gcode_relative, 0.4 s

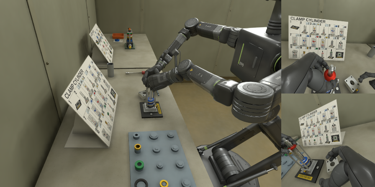R 511 -186 83, 0 85 -53, 100 0 0, 60, tips 15 9 124, 24 84 125, 6 84 125, -10 40 66, -22 39 59. L 544 -28 159, 14 -65 -74, -98 -20 -1, 20, tips 15 -22 124, 15 -69 125, 7 -45 63, -10 -43 56, -22 -42 51. Base. Camera 678 780 614, -8 -85 -53, -100 8 2

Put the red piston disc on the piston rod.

T2 G91 G1 X0.1 Y0.6 Z-62.9 A0.1 B0.1 C-0.1 S4.8
T2 M100 (thumb) -0.2 2.3 1.0
T2 M100 (index) -0.5 -1.5 1.1
